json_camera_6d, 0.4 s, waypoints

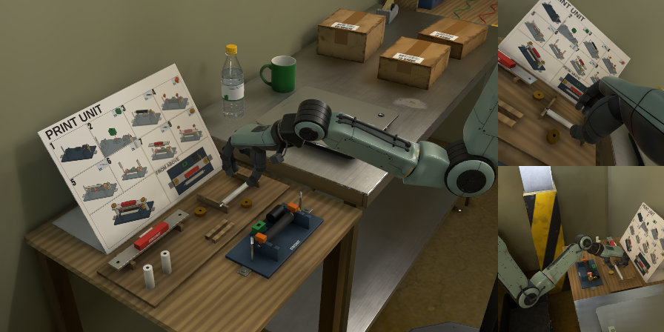R -18 19 1361, -18 73 66, -79 -51 34, 35, tips 20 29 149, 30 83 150, 8 83 150, -13 48 80. Base. Camera 813, -2 -83 -56
{"arm": {"position": [-0.018, 0.019, 1.361], "rotation": [-0.584, 0.466, -0.665, -0.792, -0.506, 0.341], "gripper": 0.035, "thumb": [0.020, 0.029, 0.149], "index": [0.030, 0.083, 0.150], "middle": [0.008, 0.083, 0.150], "ring": [-0.013, 0.048, 0.080]}, "base": [0.000, 0.000, 0.000]}

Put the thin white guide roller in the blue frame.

{"arm": {"position": [-0.024, 0.020, 1.368], "rotation": [-0.583, 0.467, -0.664, -0.791, -0.514, 0.333], "gripper": 0.035, "thumb": [0.020, 0.029, 0.149], "index": [0.030, 0.083, 0.150], "middle": [0.008, 0.083, 0.150], "ring": [-0.013, 0.048, 0.079]}, "base": [0.000, 0.000, 0.000]}
